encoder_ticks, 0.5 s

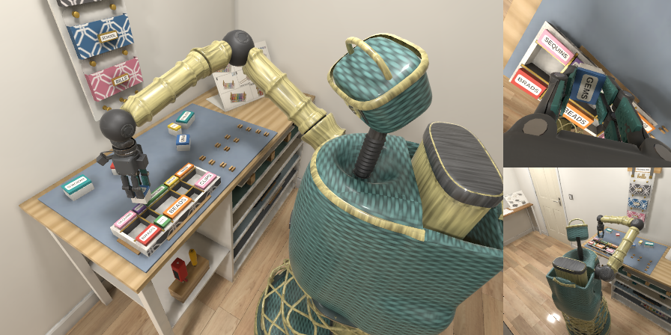R joints 124 20 68 99 120 77 59, 689 67 132, 1 1 -100, 18 -98 -1, 41. Torso joints 437. Base. Camera 195 574 768, 18 -73 -66, -96 -27 3
3458,2274,2817,3178,3417,2919,2722,41,437,0,0,2048

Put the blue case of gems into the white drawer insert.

3451,2409,2883,3367,3375,2957,2310,37,437,0,0,2048
